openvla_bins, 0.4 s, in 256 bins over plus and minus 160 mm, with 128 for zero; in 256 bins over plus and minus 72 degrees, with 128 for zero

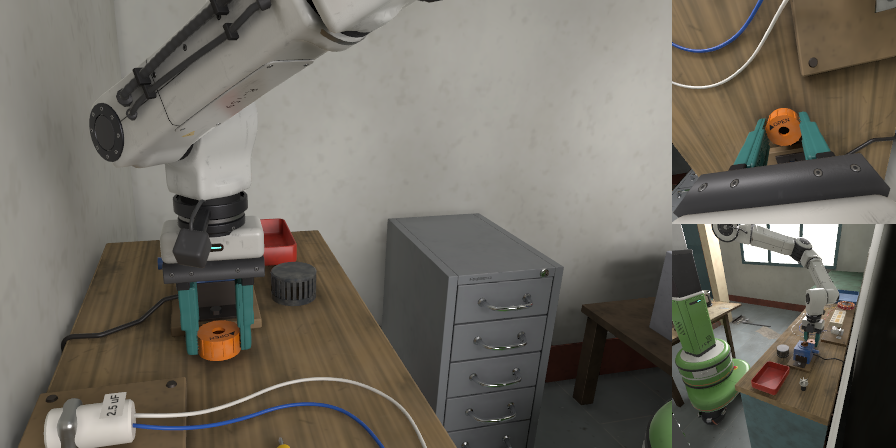R -122 116 576, -2 95 32, -98 5 -21, 42. Camera 1100, 2 -95 -32

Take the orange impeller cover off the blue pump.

129 131 129 128 129 128 83
